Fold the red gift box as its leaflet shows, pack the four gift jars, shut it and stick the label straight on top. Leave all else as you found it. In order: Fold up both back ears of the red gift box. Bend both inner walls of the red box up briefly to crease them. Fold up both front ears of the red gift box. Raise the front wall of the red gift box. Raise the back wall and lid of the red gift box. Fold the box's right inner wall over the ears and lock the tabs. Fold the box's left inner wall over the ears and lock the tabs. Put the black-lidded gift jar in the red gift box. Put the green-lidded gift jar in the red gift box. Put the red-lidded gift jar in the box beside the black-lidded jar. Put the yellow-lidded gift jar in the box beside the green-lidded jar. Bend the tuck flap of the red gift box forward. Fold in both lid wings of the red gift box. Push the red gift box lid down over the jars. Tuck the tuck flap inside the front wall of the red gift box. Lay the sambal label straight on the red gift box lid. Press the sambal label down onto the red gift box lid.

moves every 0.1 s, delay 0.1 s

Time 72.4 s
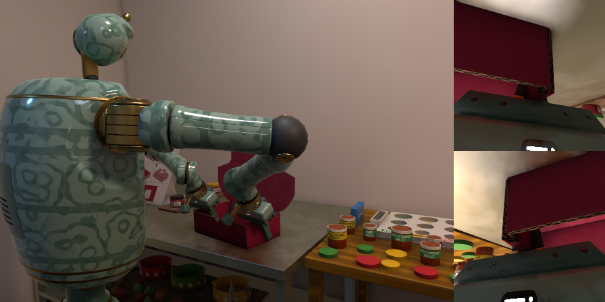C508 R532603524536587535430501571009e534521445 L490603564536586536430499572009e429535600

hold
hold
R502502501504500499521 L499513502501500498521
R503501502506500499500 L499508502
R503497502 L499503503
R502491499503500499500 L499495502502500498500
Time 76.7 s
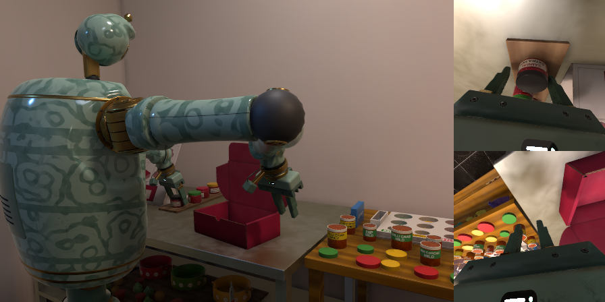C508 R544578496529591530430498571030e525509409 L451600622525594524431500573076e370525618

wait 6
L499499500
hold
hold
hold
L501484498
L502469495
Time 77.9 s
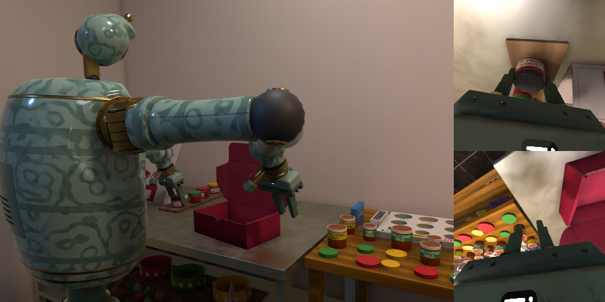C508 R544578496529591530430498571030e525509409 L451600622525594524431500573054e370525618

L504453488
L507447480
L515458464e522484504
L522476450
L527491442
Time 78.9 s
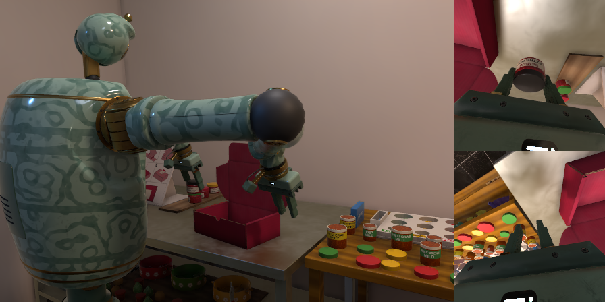C508 R544578496529591530430498571030e525509409 L475578583524594524430500572054e403518617

L548501455
L547500456
L548500455
L548500455
L548501455
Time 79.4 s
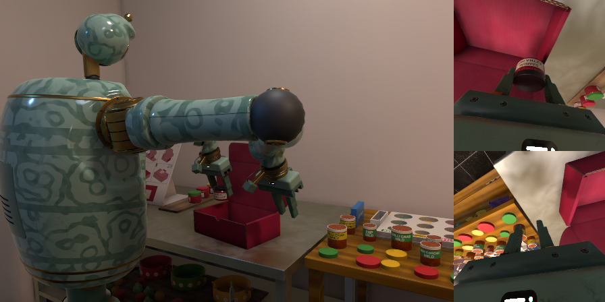C508 R544578496529591530430498571030e525509409 L500579560524594524430499572054e434518600

L547501456
L540500462
L530500472500500499500
L517500485
L506499496
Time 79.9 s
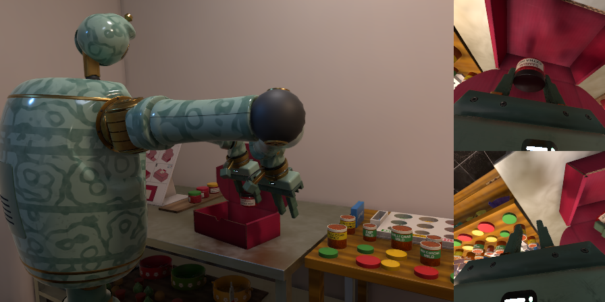C508 R544578496529591530430498571030e525509409 L521579542524594525430499571054e452519576

L501499501
hold
L499503501
L500518501
L500535501
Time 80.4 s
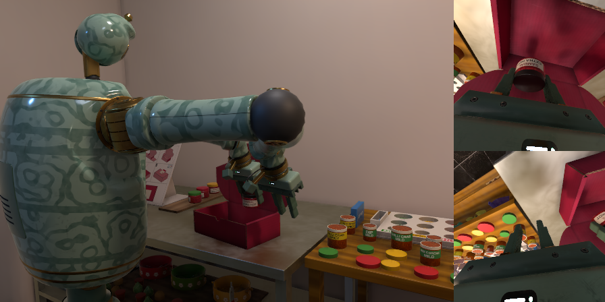C508 R544578496529591531430498571030e525509409 L522580541525594524430500572054e453520574

L500544501
L499542500
L499532500
L499521499499500500512
L499509500
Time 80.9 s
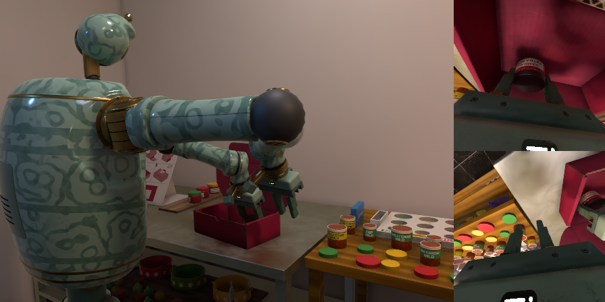C508 R544578496529591530430498571030e525509409 L522600542525594524430500572054e452532571

hold
hold
hold
hold
L497473498
L492447498
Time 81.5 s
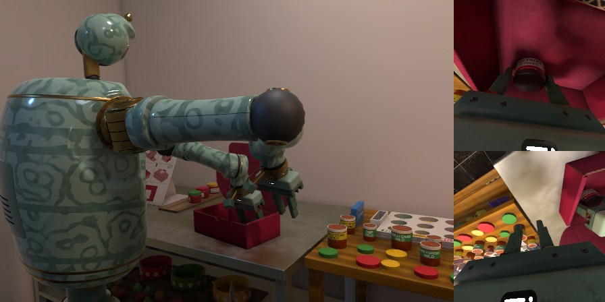C508 R544578496529591530430498571030e525509409 L521601542524594524430500572066e452533571

L482440507
L470452520
L461471534
L454488544500500501509
L451498548
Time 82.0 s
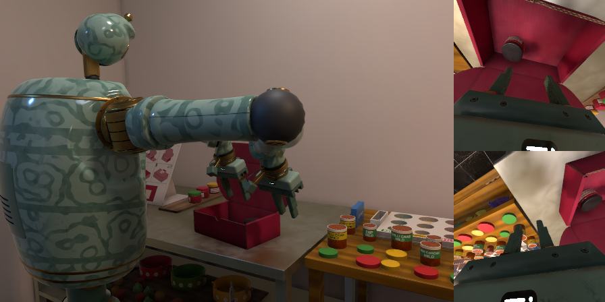C508 R544578496529591531430498571030e525509409 L508578551525594524430501572066e446519587

L451499549
L451500549
L450500549501500500500
L451500549
L453500550500500501500
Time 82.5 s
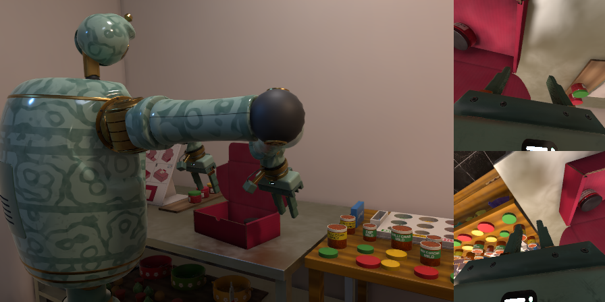C508 R544578496529591531430498571030e525509409 L483578575526594524431501572075e420517610

L459500554500500501500
L467500559
L479501563
L490502566
L496505567
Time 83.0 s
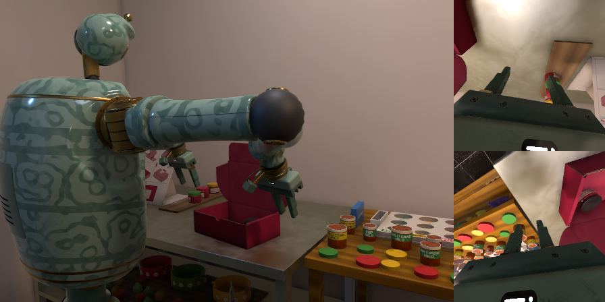C508 R544578496529591531430498571030e525509409 L466578604525594523431501572075e388518620

L498509566501501500500
L498514555
L499515542
L500510523
L500504507
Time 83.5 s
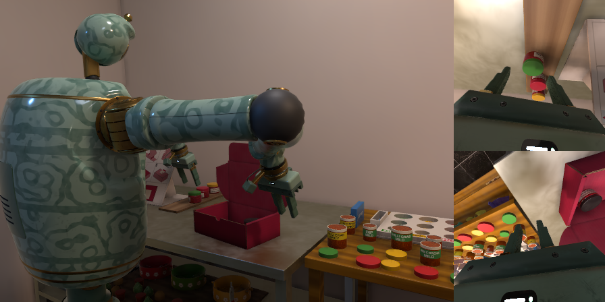C508 R544578496529591530430498571030e525509409 L464584632525594523432500573075e379521620

hold
hold
hold
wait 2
L501500499
hold
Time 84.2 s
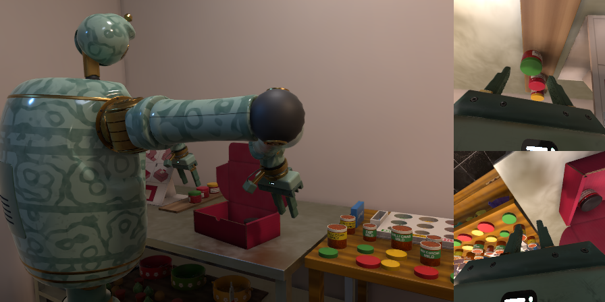C508 R544578496529591530430498571030e525509409 L464585633525594524432500573075e379521620

hold
hold
L502511502
L504523505
L505530506
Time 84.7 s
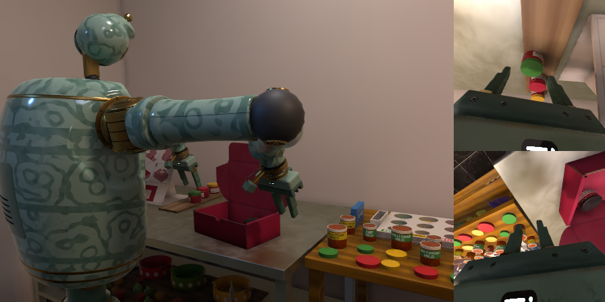C508 R544578496529591531430498571030e525509409 L465588633525594524432500573075e380522620

L506528506
L505522505
L504516504
L502508502
hold
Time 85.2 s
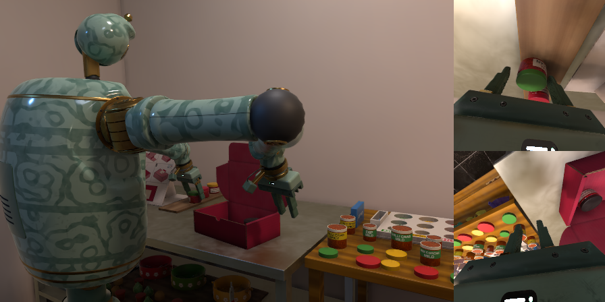C508 R544578496529591530430498571030e525509409 L467600636525594523432500573075e384528619

L500499500
L500499500500500500468
hold
hold
hold
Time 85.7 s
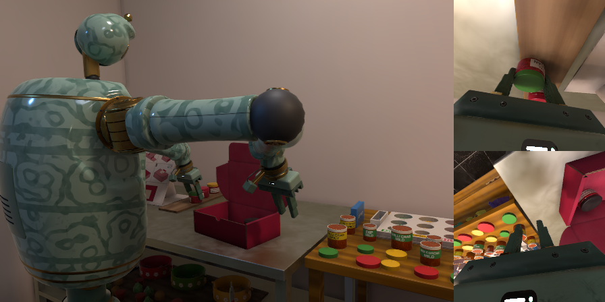C508 R544578496529591530430498571030e525509409 L468600636525594523432500573054e385528619

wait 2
L499485498
L499468494
L499452487
L498447477
L497459460e498479503
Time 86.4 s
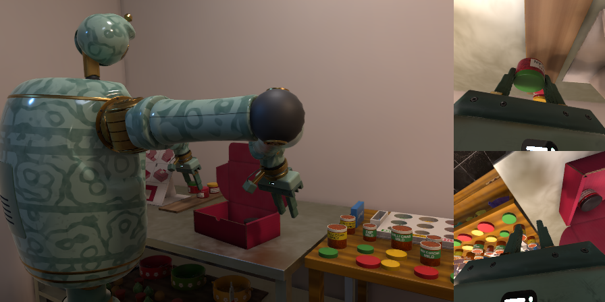C508 R544578496529591530430498571030e525509409 L467586633525594524432500573054e383524619

L496476444
L496491435
L498497433499499500500
L503500433
L512501434
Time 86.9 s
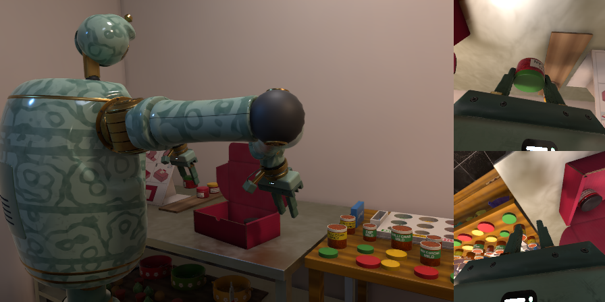C508 R544578496529591530430498571030e525509409 L467577603525594524431500572054e386518620

L526502440
L539501447
L546501452
L548501454500499500500
L549501456
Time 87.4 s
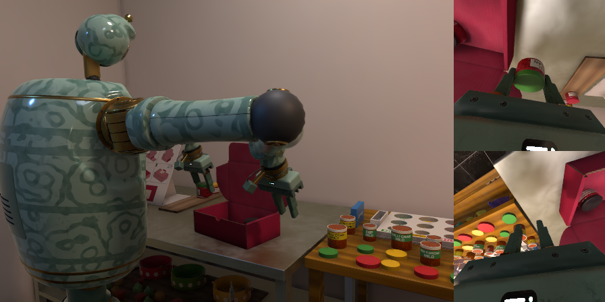C508 R544578496529591530430498571030e525509409 L485578575524594524431500572054e416518613

L549501457
L543501462
L532501470
L517500484
L506499495
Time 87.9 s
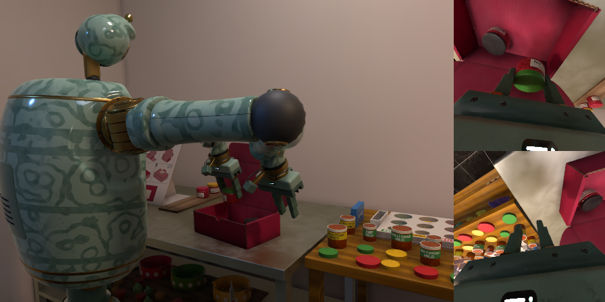C508 R544578496529591530430498571030e525509409 L506579557524594525430499571054e441518594

hold
L499499501499500500500
L500502500
L500518500
L500535500
